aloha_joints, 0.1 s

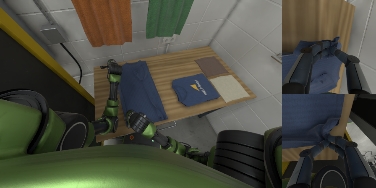R joints -68 -12 134 -15 -82 -137, 215 117 865, -13 25 -96, -89 -46 0, 0, tips 0 -8 145, 12 5 146, -12 5 147. L joints 2 9 112 -33 -62 -163, 619 341 921, 31 38 -87, 84 33 44, 0, tips 0 9 144, 12 -6 146, -12 -7 145. Torso joints 563. Base. Head 8 62. Camera 96 10 1550, 46 7 -88, 14 -99 0
[0.028, 0.161, 1.954, -0.581, -1.078, -2.845, 0.00, 0.000, 0.009, 0.144, 0.012, -0.006, 0.146, -0.012, -0.007, 0.145, -1.186, -0.213, 2.342, -0.257, -1.426, -2.383, 0.00, 0.000, -0.008, 0.145, 0.012, 0.005, 0.146, -0.012, 0.005, 0.147, 0.563, 0.000, 0.000, 0.000, 0.140, 1.081]

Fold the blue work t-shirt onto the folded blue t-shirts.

[-0.062, 0.182, 1.948, -0.674, -1.071, -2.866, 0.00, 0.000, -0.021, 0.125, 0.012, 0.019, 0.132, -0.012, 0.015, 0.133, -1.140, -0.244, 2.376, -0.207, -1.407, -2.392, 0.00, 0.000, 0.025, 0.124, 0.012, -0.019, 0.132, -0.012, -0.020, 0.132, 0.563, 0.000, 0.000, 0.000, 0.140, 1.081]
